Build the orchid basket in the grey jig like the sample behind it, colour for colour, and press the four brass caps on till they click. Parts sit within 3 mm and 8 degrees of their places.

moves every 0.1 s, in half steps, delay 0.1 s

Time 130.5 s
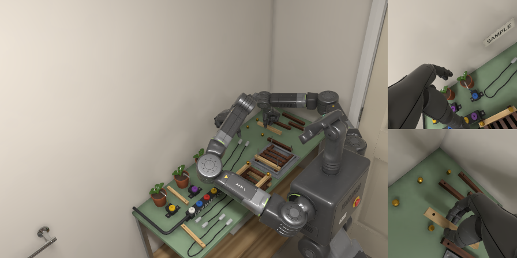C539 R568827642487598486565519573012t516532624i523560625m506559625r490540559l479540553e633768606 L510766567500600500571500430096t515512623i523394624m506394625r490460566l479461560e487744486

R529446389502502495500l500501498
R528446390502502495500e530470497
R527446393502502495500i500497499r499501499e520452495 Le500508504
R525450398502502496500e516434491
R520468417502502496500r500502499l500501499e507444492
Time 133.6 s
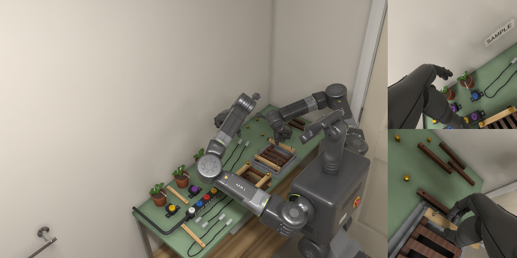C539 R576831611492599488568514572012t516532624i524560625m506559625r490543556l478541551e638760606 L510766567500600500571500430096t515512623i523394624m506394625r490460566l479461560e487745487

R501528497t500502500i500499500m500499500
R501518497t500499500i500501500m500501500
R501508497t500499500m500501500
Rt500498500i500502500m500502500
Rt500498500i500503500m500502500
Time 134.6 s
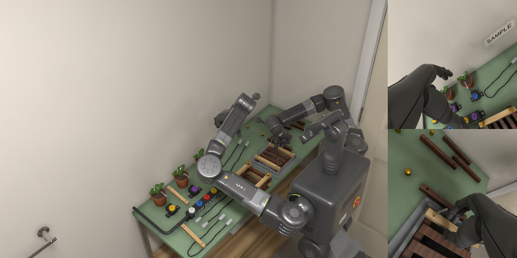C539 R576838611492599488568514572019t515529624i524563625m506564626r491540559l478539554e636763606 L510766567500600500571500430096t515512623i523394624m506394625r490460566l479461560e487745487

R501482497l501500502
R501472497r500500502
R501466497r500500502l500500502
R501458497t500498500i500502500m500502500l500500502
R499450498r500500502
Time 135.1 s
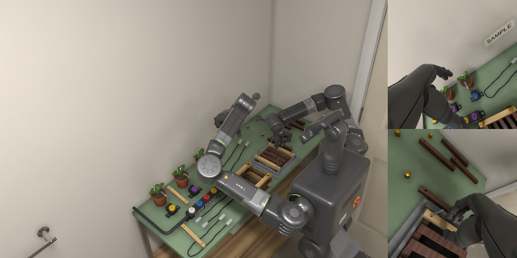C539 R576833611492599488568514572019t515530625i524564625m506564626r491540564l479539557e638761606 L510766567500600500571500430096t515512623i523394624m506394625r490460566l479461560e487745487

R499438507m500502500l500500502
R503428526497502502500r499500502e519468494
R506442552495504507500
R509480577494504510500
R511526576494504510500
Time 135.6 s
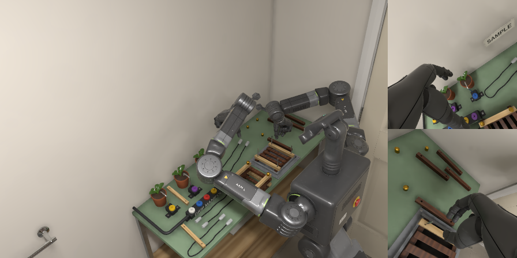C539 R577819618489598486568518571023t515528625i524566625m506566626r490540566l478539559e643756604 L510766567500600500571500430096t515512623i523394624m506394625r490460566l479461560e487745487

R507562553
R504570523499500503500
R500558504
R499534498
hold
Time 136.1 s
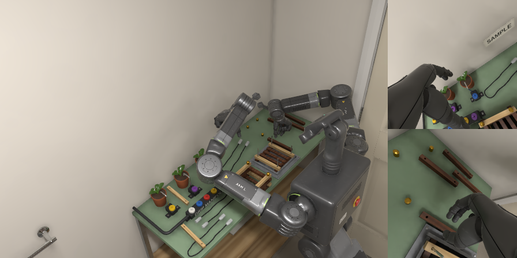C539 R578832628485597483568522569023t515528625i524566625m506566626r490540566l478539560e643762605 L510766568500600500571500430096t515512623i523394624m506394625r490460566l479461560e487745487

hold
hold
R501508497
R501518497501502502500
R499528498
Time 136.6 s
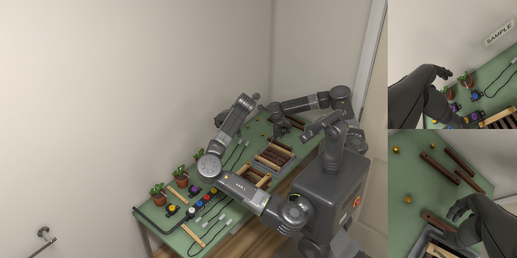C539 R578835627484597484569522569023t515528625i524566625m506566626r490540566l478539560e643763605 L510766567500600500571500430096t515512623i523394624m506394625r490460566l479461560e487745487

R499532498
R501532497e488508502
R500526496t500504500i500498500m500497500
R500516496t500506500i500496500m500494500
R499506498i500496500
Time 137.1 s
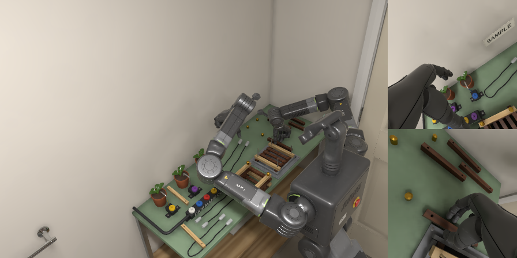C539 R578843627484597484569523569018t515531625i524564625m506564626r490540566l478539560e642765606 L510766567500600500571500430096t515512623i523394624m506394625r490460566l479461560e487745487

R499502498t500505500i500495500m500494500
Rt500500499i500495500m500499499
Rt500502499i499499500m500498499
Rt501509497i499498499m500496498r500500499l501500499
R501498497t501517495i499496498m500493497r500500497l501500497
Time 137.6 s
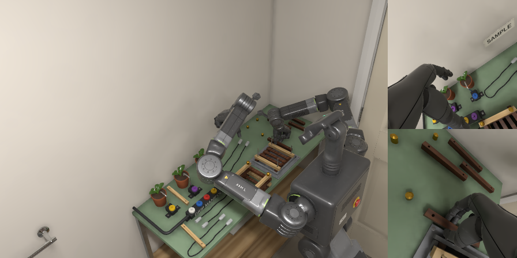C539 R577843628484597484569523569014t515531625i524560626m506561625r490540566l478539560e641766606 L510766567500600500571500430096t515512623i523394624m506394625r490460566l479461560e487745487

Rt502520494i499493498m499492497
Rm499491496r500500497
Rt501515496m499492497r500500497l501500498
R501496497t501512496i499494498m500493497l501501498
R501486497t501511497i499495498r500500497l501501498
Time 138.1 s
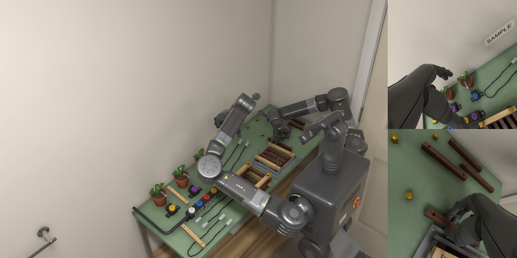C539 R577843628484597484569523569011t515534624i524561625m506560625r490540562l479539556e642766606 L510766567500600500571500430096t515512623i523394624m506394625r490460566l479461560e487745487

R501468497500498500500m500494498r500501497l500500498
R498440497500494500500t501510497l500500498
R498414497502486499500i499496499r500501497l500500498
R499400494502478499500l500501498e521464493
R499398487503470501500t501509498r500501498e525462491
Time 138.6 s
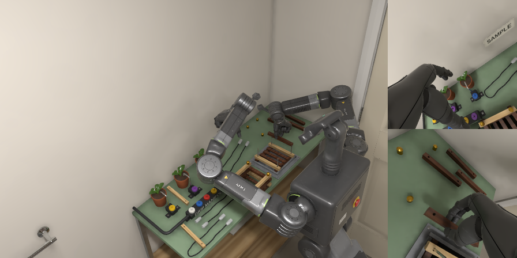C539 R577831628485598484564522573012t515534624i524561625m507561626r490541558l479540553e644762605 L510766567500600500571500430096t515512623i523394624m506394625r490460566l479461560e487745487

R499412478503464501500r500501499l500501499
R499436466504462500500r500501499l500501499
R496458461504460500500t500509497r500502499
R496472456504458500500
R497482454504456500500m499495498
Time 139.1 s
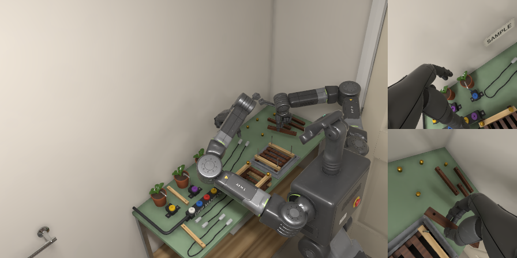C539 R577814620491598483535519592012t515534624i523561625m507561626r490543556l478542551e652756603 L510766567500600500571500430096t515512623i523394624m506394625r490460566l479461560e487745487

R497488449504456500500
R497494449503458501500
R497496449502458499500e518500495
R498496451503458501500e521496493
R498496451504458500500
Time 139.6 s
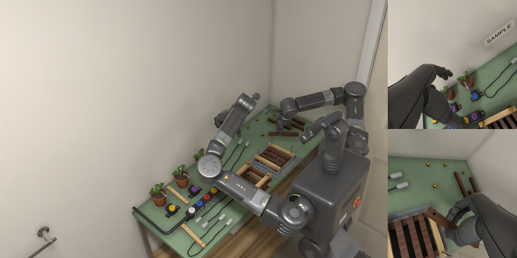C539 R577812609497599484503517599012t515534624i523561625m506561626r490543556l478542551e656756602 L510766567500600500571500430096t515512623i523394624m506394625r490460566l479461560e487745487

R497496449504458500500
R497496449504458500500
R497496449503458501500
R497496449503458501500
R497496449503458501500
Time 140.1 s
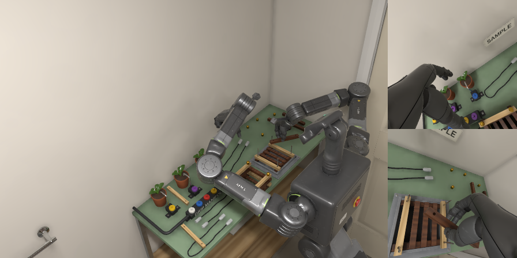C539 R576812596502599487464513592012t515534624i523561625m506561626r490543556l478542551e660757600 L510766567500600500571500430096t515512623i523394624m506394625r490460566l479461560e487745487

R497496449504458500500
R498496448504456500500
R498498448504458500500t499508498
R499506457503464501500
R499518473500474500500
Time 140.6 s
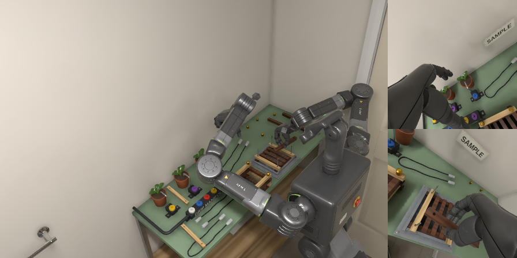C539 R576812585506600493434510574012t514533624i523561625m506561626r490543556l478542551e663758599 L510766567500600500571500430096t515512623i523394624m506394625r490460566l479461560e487745487

R499520487500486500500
R500514496
hold
hold
hold
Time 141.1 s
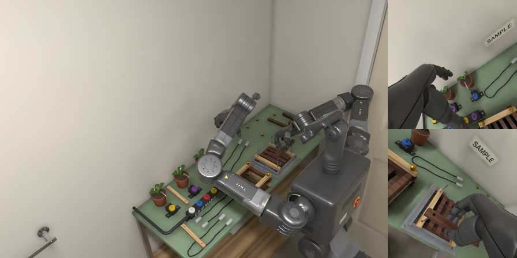C539 R575816584507600493429510570012t514533624i523561625m506561626r490543556l478542551e663760599 L510766567500600500571500430096t515512623i523394624m506394625r490460566l479461560e487745487

R500502496500500496500
R499508494501498493500e484488504
R499512494
R498512497501500497500
R501512497
R501512497
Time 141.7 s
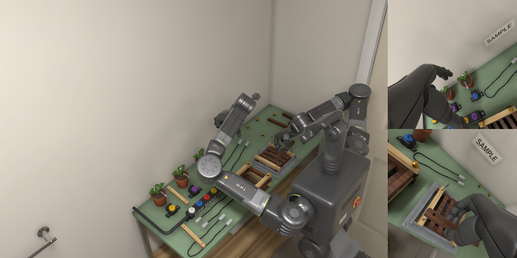C539 R575818583510599493429512570012t514533624i523561625m506561626r490543556l478542551e661759600 L510766567500600500571500430096t515512623i523394624m506394625r490460566l479461560e487745487

R501510497
R501510497
hold
hold
hold
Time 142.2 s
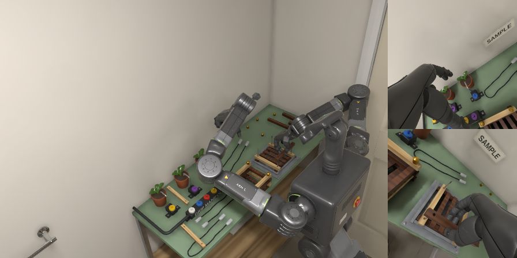C539 R576821583510599493429512570012t514533624i523561625m506561626r490543556l478542551e661760600 L510766567500600500571500430096t515512623i523394624m506394625r490460566l479461560e487745487

R498506497
R498514497
R499526498
R501536497
R501542497t501508498
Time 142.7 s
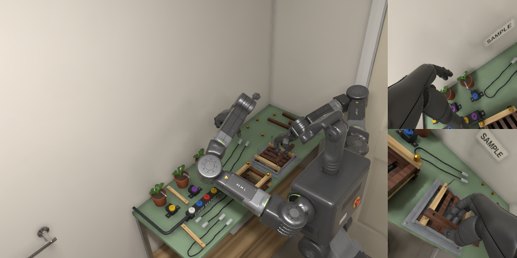C539 R575825583510599493429512570012t514533624i523561625m506561626r490543556l478542551e660761601 L510766567500600500571500430096t515512623i523394624m506394625r490460566l479461560e487745487

R501540497t501506498i500497499m500496498
R499530498t500502500i500499500m500499500
R501518497t500499500i500501500m500501500
R499508498t500499500i500502500m500502500
R501504497t500498500i500502500m500502500
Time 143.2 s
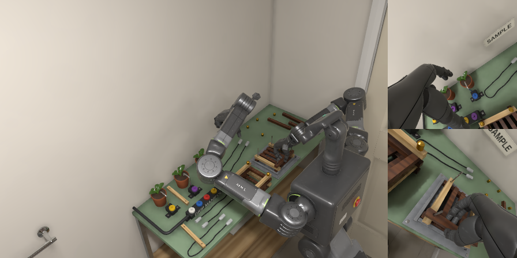C539 R576833583510599493430512570015t514532625i524562625m506562626r490543556l478542551e659765602 L510766567500600500571500430096t515512623i523394624m506394625r490460566l479461560e487745487

Rt500498500i500503500m500502500
Rt500498500i500501500m500502500
Rr500499502l500499501
Rr500498506l501498505
Rr500498505l500498504
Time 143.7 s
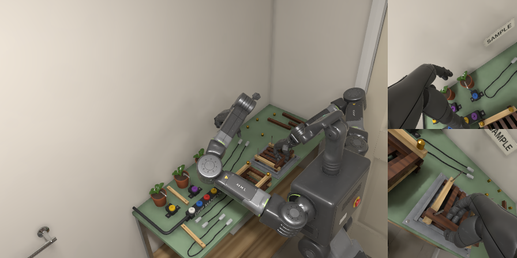C539 R576834583510599493430512570019t514529625i524564625m506564626r490542558l478541552e659765602 L510766567500600500571500430096t515512623i523394624m506394625r490460566l479461560e487745487

R499490498t501500500r500497504l501499506
R499480498m500500499r500498503
R500470496t501498500i500503500m500502499r500499503l501500504
R500464496t500498500l500500502
R501456497500504500500i500502500r500500502e504476495
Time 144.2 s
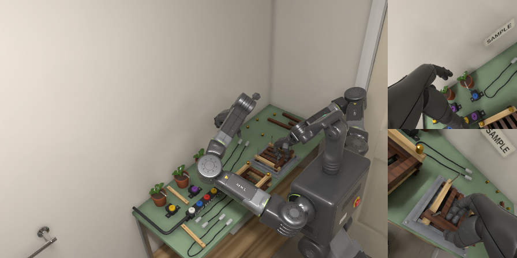C539 R576830583510599493429512570021t515529625i524565625m506565625r490539564l479539559e659764601 L510766567500600500571500430096t515512623i523394624m506394625r490460566l479461560e487745487

R499442498502510499500r500501501e496470498
R502434508504520500500r500501501
R508436523504528500500r500501501
R517456546505534502500
R524484567507538501500
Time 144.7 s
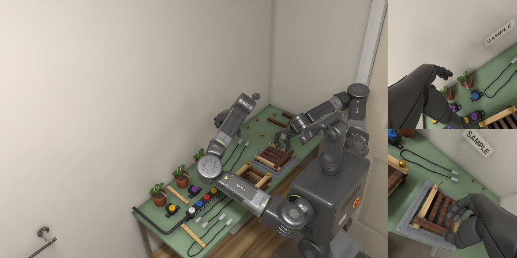C539 R576816587509599494441510580023t515528625i524566625m506566625r490540566l479539559e660758601 L510766567500600500571500430096t515512623i523394624m506394625r490460566l479461560e487745487

R526508579506540499500
R528516585506540499500
R526516586509540500500e514510497
R527516584509540500500e512504498
R527516584509540500500e504506500
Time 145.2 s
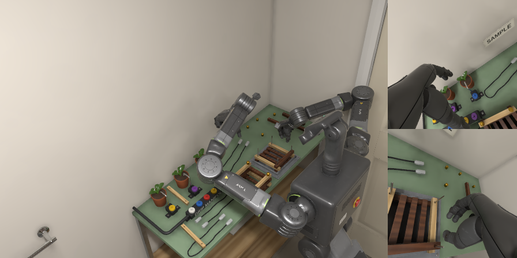C539 R583818607507600496471505596023t515528625i524566625m506566625r490540566l479539559e664761599 L510766567500600500571500430096t515512623i523394624m506394625r490460566l479461560e487745487

R529518584507540501500e502508499
R528516585507540501500e497506502
R528514585509540500500e491506505
R527514584509538500500e485502506
R527516584509540500500
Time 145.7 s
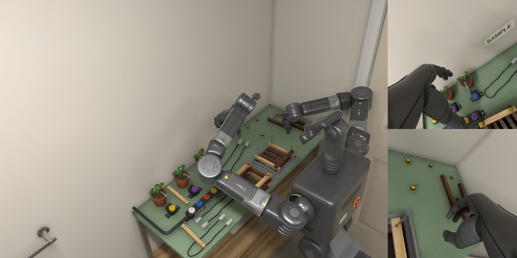C539 R591824631507600500508499600023t515528625i524566625m506566625r490540566l479539559e663762600 L510766567500600500571500430096t515512623i523394624m506394625r490460566l479461560e487745487

R528516585507540501500
R528516583507540501500
R529516584510540501500
R527516584509538500500
R527514584509538500500e458500515
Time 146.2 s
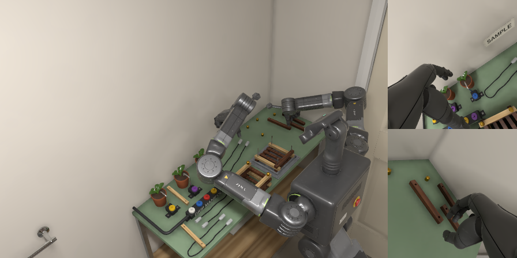C539 R598828653507600504541493591023t515528625i524566625m506566625r490540566l479539559e657764602 L510766567500600500571500430096t515512623i523394624m506394625r490460566l479461560e487745487

R527514584507540501500
R527512584508540502500
R527514584507538501500
R523514574509534500500
R518510556506526499500
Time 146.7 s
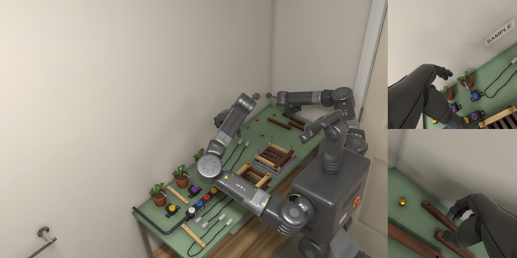C539 R604832673508599506566490574023t515528625i524566625m506566625r490540566l479539559e646765605 L510766567500600500571500430096t515512623i523394624m506394625r490460566l479461560e487745487

R512504533504518500500
hold
R503496501
hold
hold
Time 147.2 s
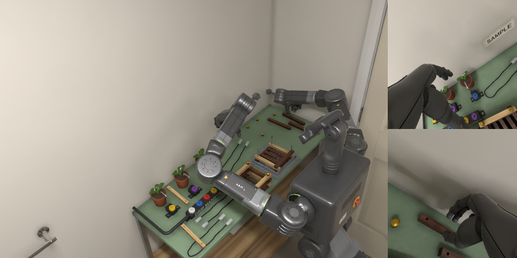C539 R606834679509599508574488566023t515528625i524566625m506566625r490540566l479539559e639768606 L510766567500600500571500430096t515512623i523394624m506394625r490460566l479461560e487745487

R499508498
R497520499
R499530498
R501532497
R501530497e488508500
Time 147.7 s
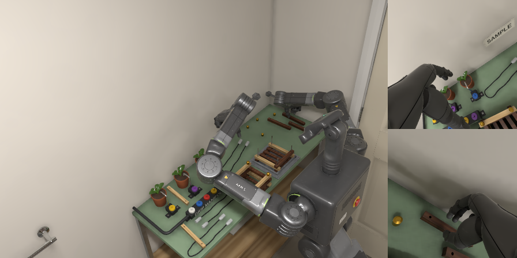C539 R606839679509599508574488566023t515528625i524566625m506566625r490540566l479539559e638770606 L510766567500600500571500430096t515512623i523394624m506394625r490460566l479461560e487745487

R501524497t500504500i500497500m500498500
R501514497t500506500i500495500m500496500
R500508496i500495500m500496500
R498502497t500506500i500494500m500496500
Rt500505500i500494500m500496501
